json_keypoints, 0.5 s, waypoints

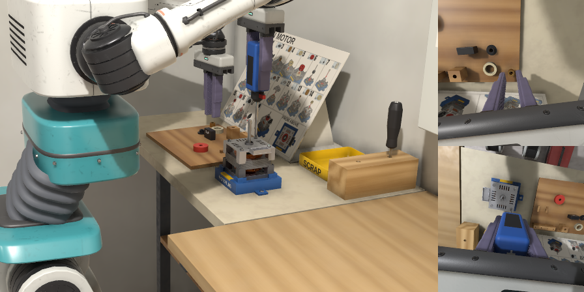R 453 41 224, 0 0 -100, -2 100 0, 42. L 511 409 54, 0 0 -100, -18 98 0, 23. Base. Camera -267 -1302 575, 40 86 -31, 91 -42 2
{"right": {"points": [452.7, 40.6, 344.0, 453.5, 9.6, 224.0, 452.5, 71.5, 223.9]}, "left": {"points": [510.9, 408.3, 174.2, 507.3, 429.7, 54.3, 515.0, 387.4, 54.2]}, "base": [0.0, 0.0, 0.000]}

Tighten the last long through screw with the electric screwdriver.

{"right": {"points": [453.4, 40.2, 343.9, 454.2, 16.3, 224.0, 453.5, 64.0, 223.9]}, "left": {"points": [511.6, 408.4, 173.6, 507.8, 429.8, 53.6, 515.5, 387.5, 53.5]}, "base": [-0.1, 0.0, 0.000]}
